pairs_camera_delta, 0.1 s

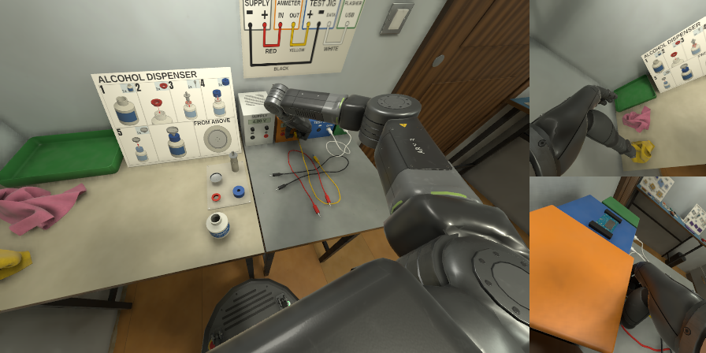R 131 -162 737, -5 53 85, 98 -13 14, 13, tips 17 27 106, 17 67 107, 7 43 73, -10 40 64, -21 39 59. L -525 -117 113, -3 61 79, 40 73 -55, 96, tips 15 12 123, 21 -106 124, 4 -106 125, -13 -107 122, -28 -104 102. Base. Head -24 48. Camera 513, 3 -61 -79

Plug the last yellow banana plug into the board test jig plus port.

R: position x=+3 y=-3 z=-16 grip=+1 thumb thumb_x=+0 thumb_y=+0 thumb_z=+0 index index_x=+0 index_y=+0 index_z=+0 middle middle_x=+0 middle_y=+0 middle_z=+1 ring ring_x=+0 ring_y=+0 ring_z=+1 little little_x=+0 little_y=+0 little_z=+1 | L: position x=+0 y=+0 z=+0
